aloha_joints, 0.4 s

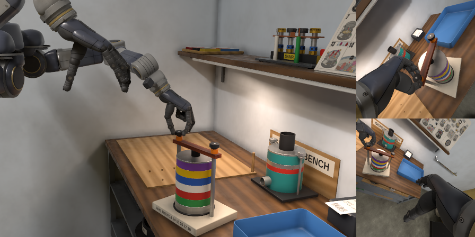R joints 103 97 -45 101 104 -95 7, 339 -432 474, 0 0 -100, 100 0 0, 96, tips 15 -12 123, 21 106 124, 4 106 125, -13 107 122, -28 104 102. L joints 3 97 -97 71 67 -65 61, 581 -83 269, 0 1 -100, -96 26 0, 19, tips 18 -30 124, 23 -64 125, 5 -64 125, -10 -43 56, -22 -42 51. Torso joints 665. Base. Camera 379 -1206 589, 17 96 -24, 99 -17 2
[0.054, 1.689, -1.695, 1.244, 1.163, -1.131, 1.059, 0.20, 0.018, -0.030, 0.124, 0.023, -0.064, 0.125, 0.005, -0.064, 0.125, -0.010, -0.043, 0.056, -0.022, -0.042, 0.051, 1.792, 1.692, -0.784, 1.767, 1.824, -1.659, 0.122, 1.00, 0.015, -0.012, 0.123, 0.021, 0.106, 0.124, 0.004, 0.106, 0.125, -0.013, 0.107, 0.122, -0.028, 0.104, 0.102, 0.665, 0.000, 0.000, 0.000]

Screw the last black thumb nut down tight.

[0.137, 1.667, -1.655, 1.239, 1.327, -0.969, 0.626, 0.03, 0.008, -0.061, 0.110, 0.022, -0.048, 0.119, 0.005, -0.050, 0.119, -0.010, -0.043, 0.056, -0.021, -0.041, 0.051, 1.794, 1.693, -0.782, 1.764, 1.826, -1.660, 0.119, 1.00, 0.015, -0.012, 0.123, 0.021, 0.106, 0.124, 0.004, 0.106, 0.125, -0.013, 0.107, 0.122, -0.028, 0.104, 0.102, 0.664, 0.000, 0.000, 0.000]
